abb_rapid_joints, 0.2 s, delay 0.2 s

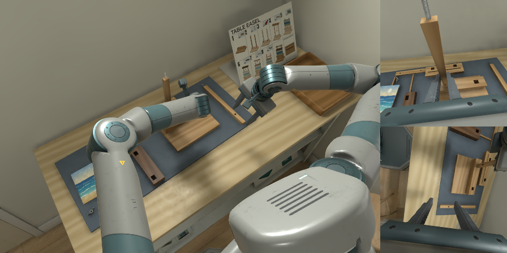R joints 67 81 -67 136 -106 83 147, 462 -408 226, 29 0 -96, 96 -4 28, 68. L joints 95 -17 -116 75 -126 71 -74, 694 -233 188, 71 -2 -71, -3 -100 0, 19. Torso joints 773. Base. Camera 97 144 1061, 44 -36 -82, -63 -77 -1
T_ROB_R: MoveAbsJ [66.8,81.3,-67.1,136.4,-106.1,82.8,147.1], vmax, fine, tool0;
T_ROB_R: g_MoveTo 67.8;
T_ROB_L: MoveAbsJ [94.9,-17.5,-115.9,75.1,-126.1,70.6,-73.5], vmax, fine, tool0;
T_ROB_L: g_MoveTo 19.1;
Set_torso [773.4];
Set_base [0.0,0.0,0.0];

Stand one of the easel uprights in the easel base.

T_ROB_L: MoveAbsJ [93.8,-17.8,-116.8,74.6,-127.3,70.1,-72.6], vmax, fine, tool0;
T_ROB_L: g_MoveTo 0.0;
